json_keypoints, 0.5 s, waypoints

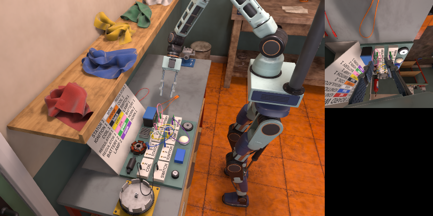R 501 140 953, 5 62 -78, -98 -13 -17, 40. Base. Camera 244 1104 1721, 21 -72 -66, -97 -25 -3
{"arm": {"points": [495.4, 65.0, 1046.7, 530.3, 143.7, 957.8, 471.9, 135.7, 948.0]}, "base": [0.0, 0.0, 0.000]}

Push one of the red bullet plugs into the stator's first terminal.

{"arm": {"points": [632.9, -20.2, 945.4, 697.3, 64.7, 882.7, 641.4, 85.6, 882.0]}}
